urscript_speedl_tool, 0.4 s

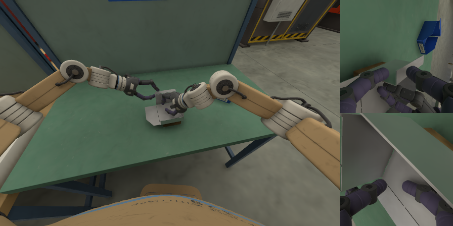R -22 413 387, -51 72 47, 47 69 -55, 19, tips 0 -21 146, 0 15 146. L -74 366 437, 79 54 29, 51 -84 19, 21, tips 0 21 146, 0 -17 146. Base. Head 3 50. Camera 477, 0 77 64, 100 0 0

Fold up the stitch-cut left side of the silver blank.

speedl(in_tool([-0.001, 0.000, 0.001, 0.00, 0.00, 0.00]), a=5) # right
rq_move(118) # right
set_thumb([0.000, 0.000, 0.000]) # right
set_index([0.000, 0.000, 0.000]) # right
speedl(in_tool([0.022, -0.085, -0.047, 0.15, 0.21, -0.13]), a=5) # left
rq_move(206) # left
set_thumb([0.000, 0.000, 0.000]) # left
set_index([0.000, 0.000, 0.000]) # left
set_base([0.000, 0.000, 0.000])
set_head([0.00, 0.00])
